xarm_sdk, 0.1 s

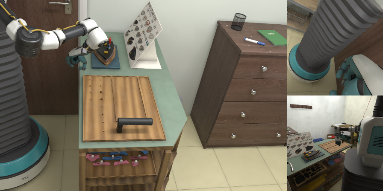R 285 -442 124, 1 0 -100, -48 88 -1, 16, tips 17 25 106, 17 68 107, 6 43 74, -10 40 66, -21 39 60. Base. Camera -392 -1526 979, 59 53 -61, 74 -66 13
arm.set_servo_cartesian([284.9, -442.4, 124.5, -179.6, 0.2, -151.1])
arm.set_gripper_position(138)
arm.move_thumb(17.5, 25.4, 105.9)
arm.move_index(17.2, 68.5, 107.4)
arm.move_middle(6.1, 43.4, 74.4)
arm.move_ring(-9.8, 40.1, 66.4)
arm.move_little(-20.9, 39.5, 59.7)
base.move(0.0, 0.0, 0.0)

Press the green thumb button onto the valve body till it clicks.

arm.set_servo_cartesian([285.6, -442.0, 124.5, -179.6, 0.3, -151.1])
arm.set_gripper_position(140)
arm.move_thumb(17.6, 25.3, 105.9)
arm.move_index(17.2, 68.6, 107.4)
arm.move_middle(6.1, 43.5, 74.7)
arm.move_ring(-9.9, 40.2, 66.5)
arm.move_little(-20.6, 39.5, 59.7)
base.move(-7.1, -12.6, 0.6)
